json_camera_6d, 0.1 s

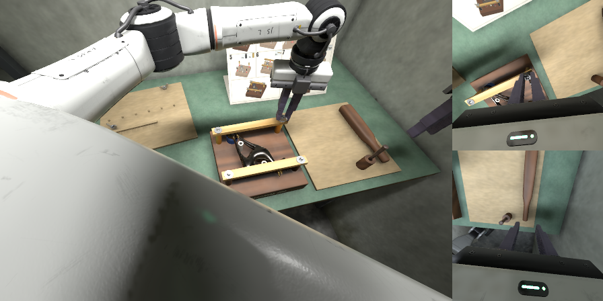R 524 -54 472, 0 52 86, 98 -15 9, 44. L 175 -108 547, 0 51 86, 100 8 -5, 16. Base. Head 28 59. Camera 540, 0 -51 -86
{"right": {"position": [0.524, -0.054, 0.472], "rotation": [-0.176, -0.842, 0.510, 0.984, -0.152, 0.089], "gripper": 0.044}, "left": {"position": [0.175, -0.108, 0.547], "rotation": [0.090, -0.855, 0.511, 0.996, 0.075, -0.049], "gripper": 0.016}, "base": [0.000, 0.000, 0.000], "head": [0.483, 1.030]}

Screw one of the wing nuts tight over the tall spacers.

{"right": {"position": [0.523, -0.054, 0.472], "rotation": [-0.176, -0.842, 0.510, 0.984, -0.152, 0.088], "gripper": 0.044}, "left": {"position": [0.174, -0.108, 0.547], "rotation": [0.510, -0.739, 0.441, 0.860, 0.435, -0.265], "gripper": 0.000}, "base": [0.000, 0.000, 0.000], "head": [0.483, 1.030]}
